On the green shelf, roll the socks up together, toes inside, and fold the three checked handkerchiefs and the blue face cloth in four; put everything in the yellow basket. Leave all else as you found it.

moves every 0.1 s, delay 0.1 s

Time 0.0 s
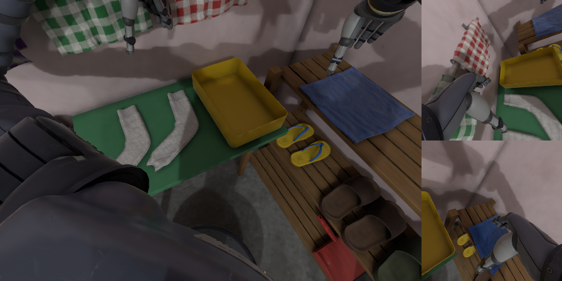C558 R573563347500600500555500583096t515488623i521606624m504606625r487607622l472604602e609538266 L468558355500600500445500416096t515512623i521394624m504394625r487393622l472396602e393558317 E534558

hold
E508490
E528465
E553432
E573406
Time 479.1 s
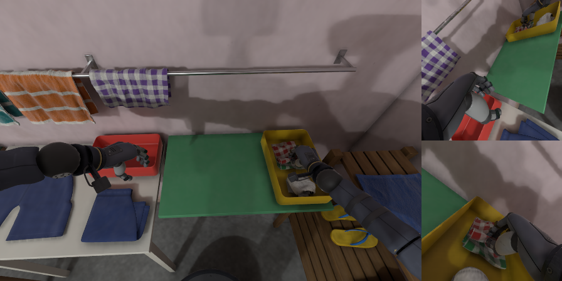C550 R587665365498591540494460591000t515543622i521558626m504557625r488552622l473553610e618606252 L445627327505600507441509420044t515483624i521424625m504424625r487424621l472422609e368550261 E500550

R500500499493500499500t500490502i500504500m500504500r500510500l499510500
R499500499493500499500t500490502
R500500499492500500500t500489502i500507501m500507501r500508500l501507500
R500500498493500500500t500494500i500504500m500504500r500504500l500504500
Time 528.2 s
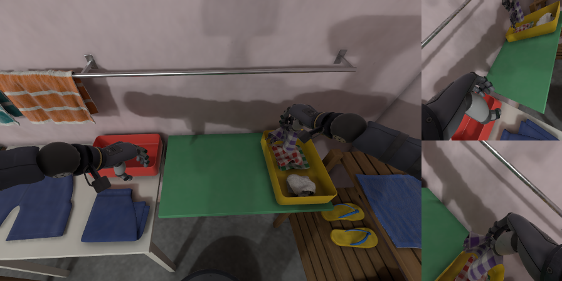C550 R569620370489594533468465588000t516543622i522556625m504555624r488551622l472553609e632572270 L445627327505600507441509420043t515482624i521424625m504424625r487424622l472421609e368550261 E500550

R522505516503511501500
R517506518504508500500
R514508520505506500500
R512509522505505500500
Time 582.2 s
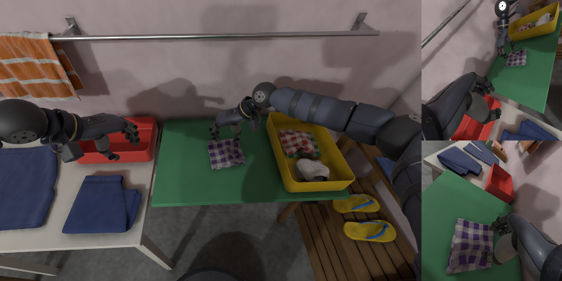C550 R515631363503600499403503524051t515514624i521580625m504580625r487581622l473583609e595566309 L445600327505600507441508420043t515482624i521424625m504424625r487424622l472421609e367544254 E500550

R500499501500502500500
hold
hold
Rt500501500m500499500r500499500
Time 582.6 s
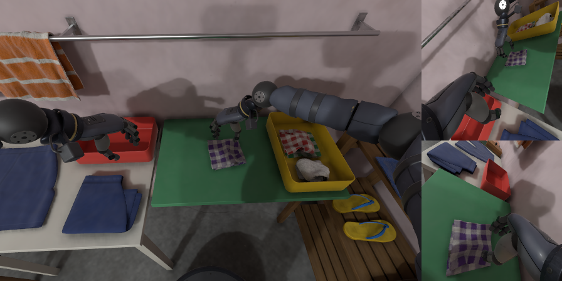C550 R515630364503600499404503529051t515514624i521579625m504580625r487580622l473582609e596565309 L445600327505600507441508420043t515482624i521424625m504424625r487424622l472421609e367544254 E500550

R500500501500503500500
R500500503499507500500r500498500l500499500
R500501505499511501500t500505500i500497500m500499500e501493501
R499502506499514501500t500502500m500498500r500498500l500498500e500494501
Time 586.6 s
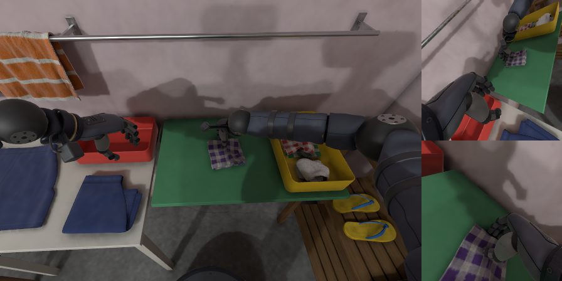C550 R513644371494600495483504599033t515523624i521571625m504573625r488568622l472571609e587569312 L445599327505600507441508420043t515482624i521424625m504424625r487424622l472421609e367544254 E500550

R501502497498500500500t501511497i500494499r500498500l500497500
R501502497497500500500t501509497i500494499m500495500r500497500l500497500
R501502497m500496500r500497500l500497500
R501502497498500500500t500504499i500496499m500496500r500497500l500497500
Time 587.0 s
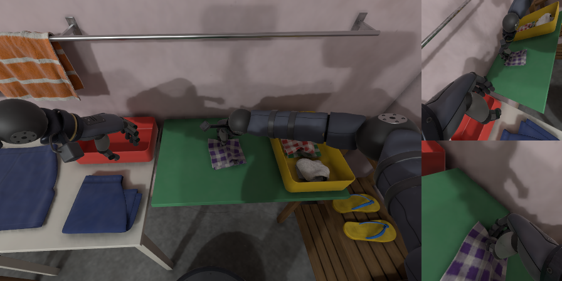C550 R513644370494600492483507598011t516539621i521562624m504567624r488565622l472567609e587569312 L445599327505600507441508420043t515482624i521424625m504424625r487424622l472421609e367544254 E500550

R501502497497500500500m500497500
R501502498496500500500t500503500i500497500r500498500l500498500
R500502498496500499500m500498501r500498500l500498500
R500502497495500499500t500503500i500497500r500498500l500498500
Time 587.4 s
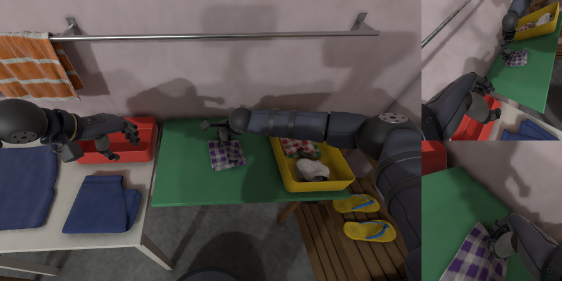C550 R513644369494599489483510598003t517542620i521559623m504563623r488562622l472564609e587569312 L445599327505600507441508420043t515482624i521424625m504424625r487424622l472421609e367544254 E500550

R500502497495500499500t500504499i500496499m500498500r500497500l500497500
R501502498495499500500m500498500r500497500l500497500
R501503498495499500500t500504499i500495499
R501503498496500499500r500498500
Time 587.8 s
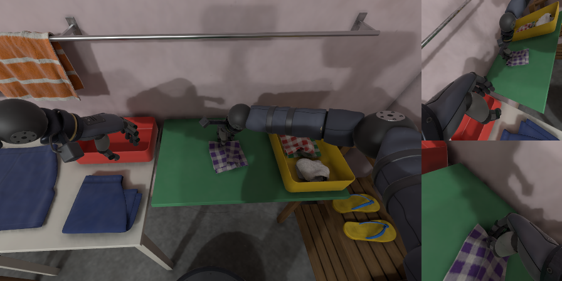C550 R513644368496598482482517597001t517544620i521558624m504560623r488559622l472561609e586568313 L445599327505600507441509420043t515482624i521424625m504424625r487424622l472421609e367544254 E500550

R501503498497500499500t500505499m500499501l500499500
Ri499494498m500498500r500498500l500498500
Rt500506498
Ri499493498m500498500r500498500l500498500
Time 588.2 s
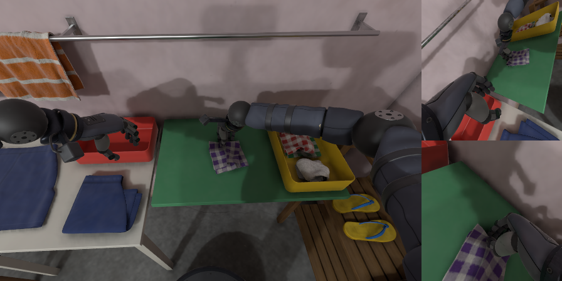C550 R513644368496598479482520596000t516544621i521558624m504559624r488557622l473559609e585568313 L445599327505600507441509420043t515482624i521424625m504424625r487424622l472421609e367544254 E500550

R501503499
Rt500506498m500498500
Rt500507498
Rm500498499r500499500l500499500
Ri500492497
Rt501508497m500497499
hold
R502503499499502500500
R504503500498505500500
R506502501498509499500r500499500
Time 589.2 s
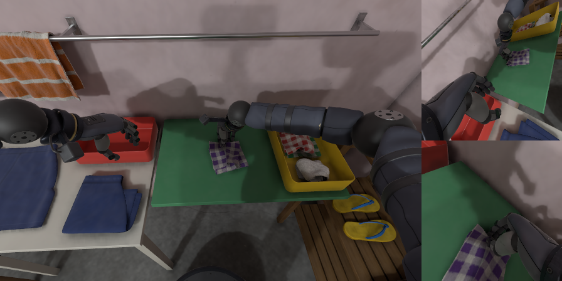C550 R513644368496598479483520596000t516544622i521558625m504558624r488554622l473556609e585568313 L445599327505600507441509420043t515482624i521424625m504424625r487424622l472421609e367544254 E500550

R509501503499513499500
R510500504499515499500
R511499504498515499500
R510498504498515499500l500499500
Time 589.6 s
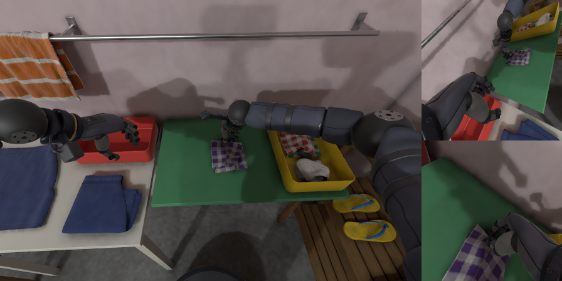C550 R516644369493597478501522597000t516544622i521558625m504558624r488554622l473556609e585568313 L445599327505600507441508420043t515482624i521424625m504424625r487424622l472421609e367544254 E500550

R509498504499515499500
R508498503499515499500
R509498503499516500500e497498502
R509498502499515500500e498496502
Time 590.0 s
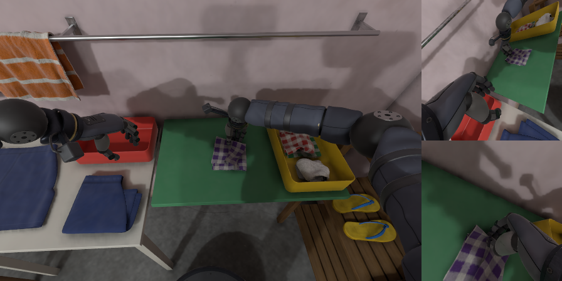C550 R520643370489597477523525594000t516544622i521558625m504558624r488554622l473555609e584568313 L445599327505600507441508420043t515482624i521424625m504424625r487424622l472421609e367544254 E500550

R509498501499515500500
R509498501499515500500
R509499502499515499500
R509499501499515499500
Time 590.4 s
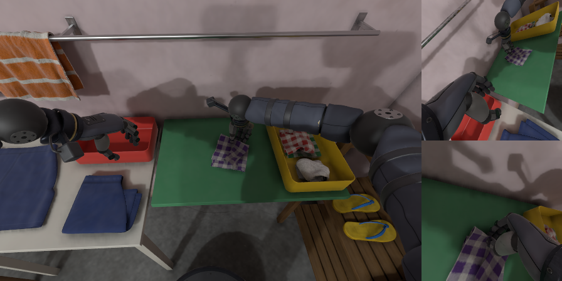C550 R524642371483596479545526586000t516544622i521558625m504558624r488554622l473555609e584567313 L445599327505600507441508420043t515482624i521424625m504424625r487424622l472421609e367544254 E500550

R509499501500515500500
R509498501500515500500
R509498501499515500500
R509498501499515500500
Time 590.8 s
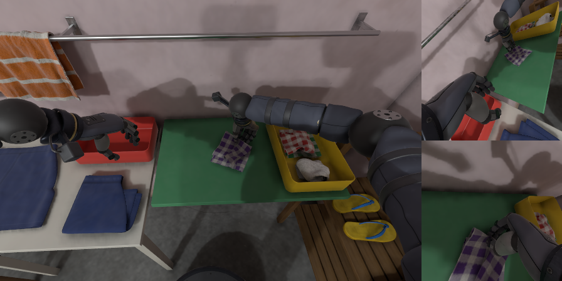C550 R528641372479596483564526573000t516544622i521558625m504558624r488554622l473555609e584568313 L445599327505600507441508420043t515482624i521424625m504424625r487424622l472421609e367544254 E500550

R509498501499515499500
R509498500499515499500e498497501
R509497500499515500500
R510496500499515500500
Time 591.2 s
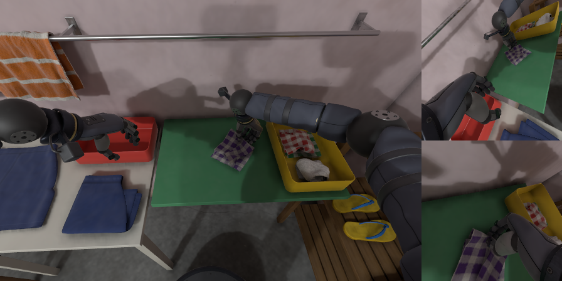C550 R532641372476596487579527555000t516544622i521558625m504558624r488553622l473555609e583568313 L445599327505600507441508420043t515482624i521424625m504424625r487424622l472421609e367544254 E500550

R510496499499515499500
R510496500499515499500
R509496501499515500500
R509496500499515500500
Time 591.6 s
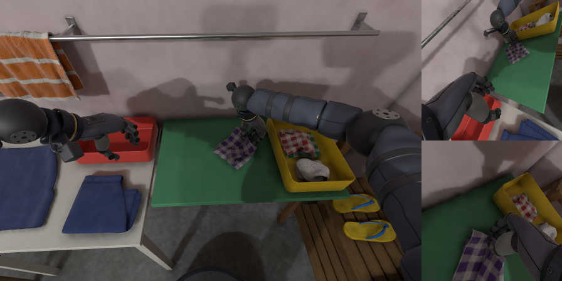C550 R536639373474596492590527535000t516544622i521558625m504558624r488553622l473555609e583568314 L445599327505600507441508420043t515482624i521424625m504424625r487424622l472421609e367544254 E500550

R510495500499515499500
R511494500499514499500
R512492500500512500500
R513490501500509500500
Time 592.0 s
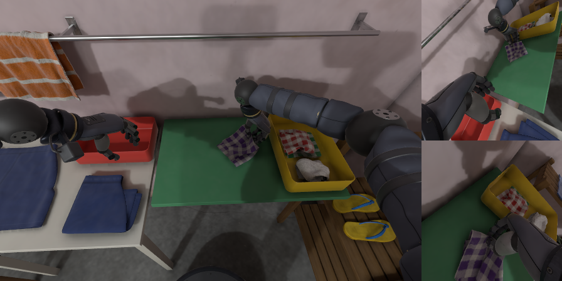C550 R540637373474596496595527514000t516544622i521558625m504558624r488553622l473555609e583568314 L445599327505600507441508420043t515482624i521424625m504424625r487424622l472421609e367544254 E500550

R515488502500507500500e508491499
R516488502500506500500
R517488501500506500500
R518488501500505501500
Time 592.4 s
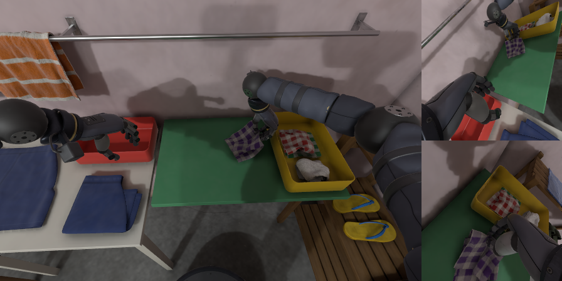C550 R547632374473596500596527502000t516544622i521558625m504558624r488553622l473555609e586565313 L445600327505600507441508420043t515482624i521424625m504424625r487424622l472421609e367544254 E500550

R519489502
R520491502500501502500
R520493502500500503500
R520494502500500503500
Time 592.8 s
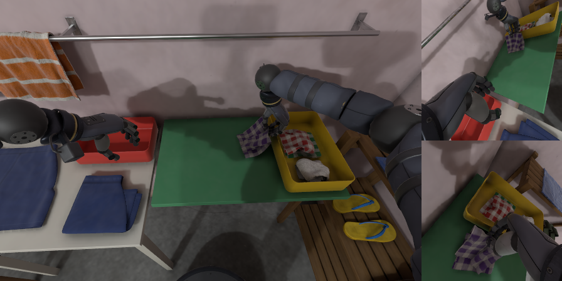C550 R555627375471596501596529497000t516544622i521558625m504558624r488553622l473555609e592563311 L445600327505600507441508420043t515482624i521424625m504424625r487424622l472421609e367544254 E500550

R521495501500500503500
R521497501500500504500
R522499501500500504500e515497492
R523501501500500504500e515498491
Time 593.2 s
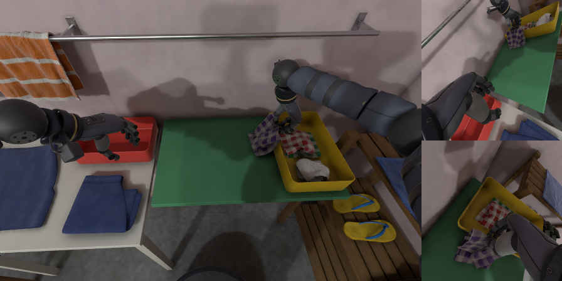C550 R564625375466594501594534497000t516544622i521558625m504558624r488553622l473555609e599562308 L445600327505600507441508420043t515482624i521424625m504424625r487424622l472421609e367544254 E500550

R523501501500500505500e514498492
R519501501500500504500e512501491
R515500501500500503500e508502494
R509501500500500502500e506500495
